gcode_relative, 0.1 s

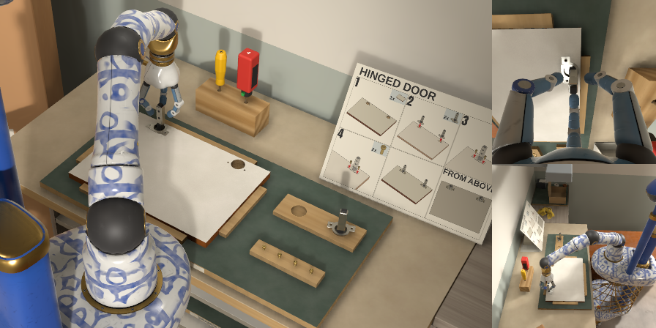R 523 355 100, -2 4 -100, 92 -38 -3, 39, tips 0 -28 147, 23 14 146, -24 14 147. Base. Camera -597 -817 1411, 57 46 -68, 65 -76 4

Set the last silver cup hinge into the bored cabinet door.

G91 G1 X0.3 Y-4.0 Z12.4 A0.2 B-0.4 C-0.2 S39.9
